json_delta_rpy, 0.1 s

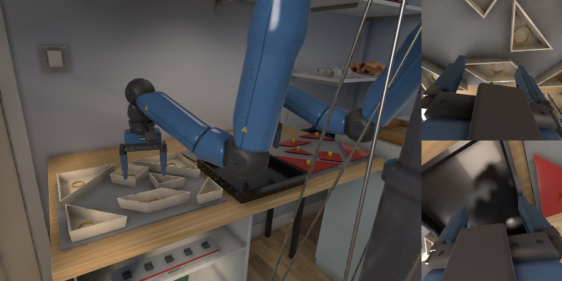R 461 15 92, 0 0 -100, 0 -100 0, 94. L 330 451 92, 0 0 -100, 0 -100 0, 94. Base. Camera -385 472 438, 90 -27 -33, -28 -96 3

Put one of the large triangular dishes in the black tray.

{"right": {"position": {"x": 1.6, "y": -4.5, "z": -2.8}}, "left": {"position": {"x": 1.9, "y": 4.1, "z": -3.9}, "rotation": {"roll": 0.0, "pitch": 0.0, "yaw": -0.5}}}
